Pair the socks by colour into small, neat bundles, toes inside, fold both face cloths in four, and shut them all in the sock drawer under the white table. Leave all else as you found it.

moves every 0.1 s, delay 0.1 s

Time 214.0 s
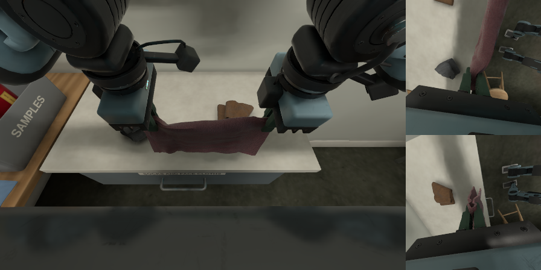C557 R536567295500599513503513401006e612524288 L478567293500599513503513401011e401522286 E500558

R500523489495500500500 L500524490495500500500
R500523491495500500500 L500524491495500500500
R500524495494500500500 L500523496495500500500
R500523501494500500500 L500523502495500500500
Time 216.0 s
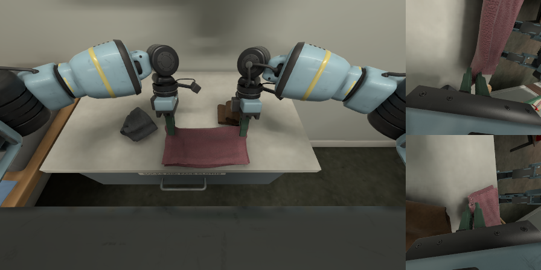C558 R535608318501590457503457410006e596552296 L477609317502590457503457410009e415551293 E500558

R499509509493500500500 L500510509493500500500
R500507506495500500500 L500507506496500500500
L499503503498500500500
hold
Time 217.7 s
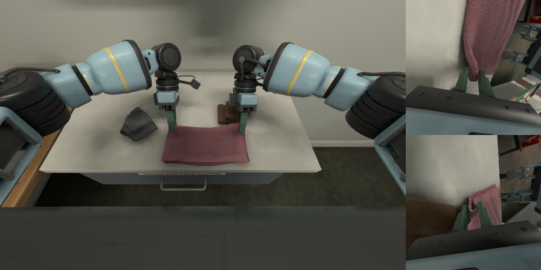C558 R535609323502586448504448414023e588553298 L477610321502585448504448415022e422552295 E500558

R500483509506492502500 L500484508507491500500
R499488503506488504504 L502490501507488501500
R498491500506486505500 L504494496508486501500
R498493500506486506500 L506496493508484501504e479493494
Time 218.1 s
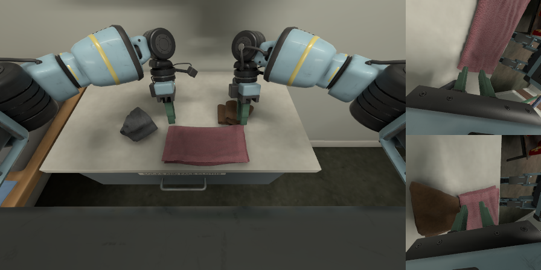C558 R535602327506589456517455412027e588548299 L477603325507590457516457411025e418548294 E500558

R497494499506486506500 L508496490508484501500
R496494498506485506504 L511496488508484501500
R496495499506485506500 L512497486508484501500
R496496499505485506500e505494499 L513498485508484500504
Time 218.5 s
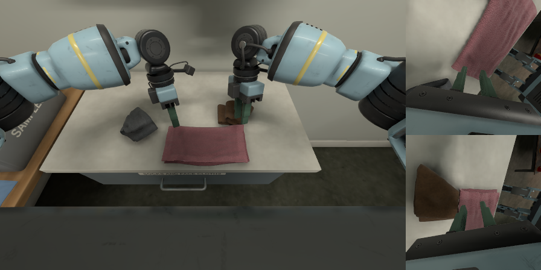C557 R533599326506594465539466415031e591546299 L481601321514595472537468413029e410546292 E500558

R495497499505485506500 L514499485508484500500
R494497498506486506504 L515499486508484501500
R495498498506486506500 L516499486508484501500
R495499499505485506500 L515499487508484501503
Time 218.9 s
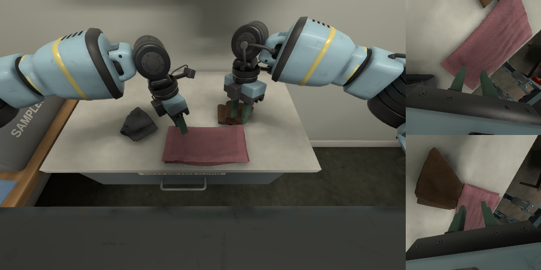C557 R531598326504597474560477424035e593545298 L487600314519598488558479421033e406544290 E500558

R494500499504485506500 L515500489508484502500
R494500498502486507503 L515501491507484502500e511493505
R496501498501486507500 L515501492506483503500e518492507
R495502498501486506500 L516501492505483504503
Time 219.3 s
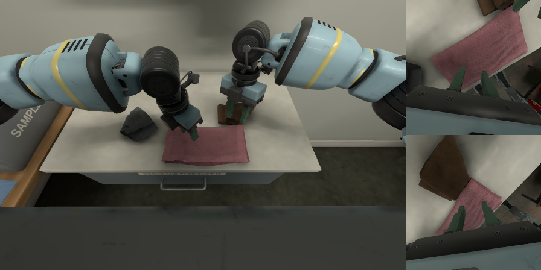C557 R529597325500598480577488438038e595545297 L494600309517598504575489435036e409542292 E500558

R494503499501486506500 L517502492505483504500
R494504499500486506500 L517503492506483505500
R494505498500486506500 L518504492506483505500
R494506498500486507504 L520504492505483504500
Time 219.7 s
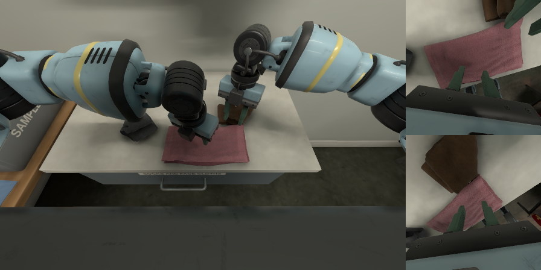C557 R526598324495598481590496456038e596547297 L501601306508598515590499456039e419540295 E500558

R494506498500486507500 L520505492505483504500
R494507498500486506500 L520505493506483504503
R493508498500486506500 L521505493506484504500
R493508498501486506500 L521506494505484504500
